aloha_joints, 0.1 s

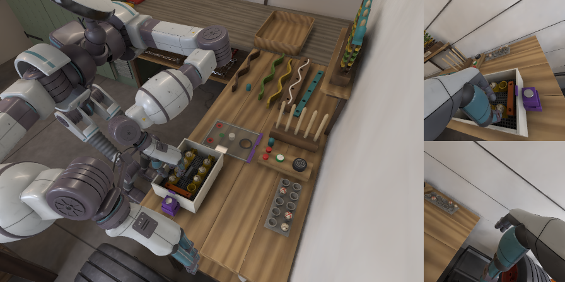R joints 133 74 -81 100 -100 75 -154, 751 -484 283, -1 0 -100, 100 0 -1, 119, tips 21 -14 152, 30 130 154, 6 130 155. L joints 130 -2 -98 108 69 -106 136, 572 -228 96, 1 -2 -100, -88 -48 0, 15, tips 21 -33 153, 23 -83 155, 8 -54 93. Torso joints 353. Base. Camera 930 -586 880, -29 56 -78, 90 44 -2
[2.273, -0.027, -1.713, 1.879, 1.202, -1.857, 2.373, 0.13, 0.021, -0.033, 0.153, 0.023, -0.083, 0.155, 0.008, -0.054, 0.093, 2.317, 1.298, -1.419, 1.748, -1.749, 1.306, -2.682, 1.00, 0.021, -0.014, 0.152, 0.030, 0.130, 0.154, 0.006, 0.130, 0.155, 0.353, 0.000, 0.000, 0.000]

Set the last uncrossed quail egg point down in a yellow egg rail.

[2.345, 0.000, -1.732, 1.850, 1.232, -1.783, 2.335, 0.15, 0.021, -0.031, 0.153, 0.023, -0.085, 0.155, 0.008, -0.054, 0.093, 2.348, 1.297, -1.450, 1.745, -1.742, 1.302, -2.681, 1.00, 0.021, -0.014, 0.152, 0.030, 0.130, 0.154, 0.006, 0.130, 0.155, 0.350, 0.000, 0.000, 0.000]
